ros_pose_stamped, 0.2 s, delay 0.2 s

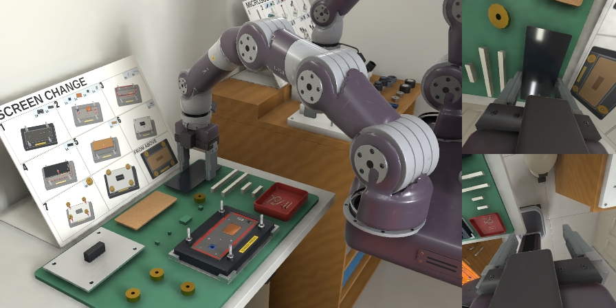R 345 -188 176, 0 0 -100, 0 -100 0, 94. L 563 13 27, 0 0 -100, 100 1 0, 67. Base. Camera -127 947 682, 47 -75 -47, -84 -54 1
right_pose: {position: {x: 0.3453, y: -0.1879, z: 0.1764}, orientation: {x: 1.000, y: 0.000, z: -0.001, w: 0.000}}
right_gripper: {position: 0.0940}
left_pose: {position: {x: 0.5630, y: 0.0134, z: 0.0272}, orientation: {x: -0.704, y: -0.710, z: 0.000, w: 0.002}}
left_gripper: {position: 0.0674}
base: {forward: 0.0000, left: 0.0000, turn_left: 0.000}

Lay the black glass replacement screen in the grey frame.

right_pose: {position: {x: 0.3455, y: -0.1879, z: 0.1763}, orientation: {x: 1.000, y: 0.000, z: -0.001, w: 0.001}}
left_pose: {position: {x: 0.5566, y: 0.0185, z: 0.0747}, orientation: {x: -0.704, y: -0.710, z: 0.000, w: 0.002}}
left_gripper: {position: 0.0626}
